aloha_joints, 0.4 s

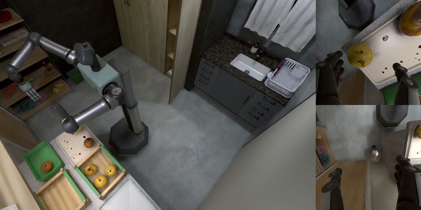R joints -37 126 28 98 -71 26 33, 505 -454 1212, 0 0 -100, 0 100 0, 126, tips 0 -75 145, 23 74 147, 0 74 147, -23 74 147. L joints 93 1 -110 97 -69 2 56, 430 -62 1035, -1 -2 -100, 63 78 -2, 122, tips 0 71 145, 23 -68 147, 0 -69 147, -23 -69 146. Torso joints 917. Base. Camera 367 916 2427, -38 -37 -85, -70 71 0
[1.631, 0.017, -1.913, 1.687, -1.206, 0.026, 0.980, 0.97, 0.000, 0.071, 0.145, 0.023, -0.068, 0.147, 0.000, -0.069, 0.147, -0.023, -0.069, 0.146, -0.643, 2.201, 0.481, 1.716, -1.231, 0.446, 0.569, 1.00, 0.000, -0.075, 0.145, 0.023, 0.074, 0.147, 0.000, 0.074, 0.147, -0.023, 0.074, 0.147, 0.917, 0.000, 0.000, 0.000]

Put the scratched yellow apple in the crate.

[1.607, -0.076, -1.907, 1.614, -1.208, 0.025, 1.005, 0.97, 0.000, 0.071, 0.146, 0.023, -0.069, 0.146, 0.000, -0.069, 0.147, -0.023, -0.068, 0.146, -0.645, 2.202, 0.482, 1.717, -1.230, 0.445, 0.572, 1.00, 0.000, -0.075, 0.145, 0.023, 0.074, 0.147, 0.000, 0.074, 0.147, -0.023, 0.074, 0.147, 0.917, 0.000, 0.000, 0.000]
